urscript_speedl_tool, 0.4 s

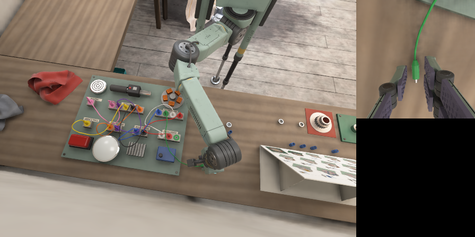R 131 717 74, -5 100 -1, -14 0 99, 23. Base. Camera 772, 4 94 35, 100 -4 0

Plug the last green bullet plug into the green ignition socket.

speedl(in_tool([0.001, 0.001, 0.006, 0.00, 0.00, 0.01]), a=5)
rq_move(207)
set_base([0.000, 0.000, 0.000])
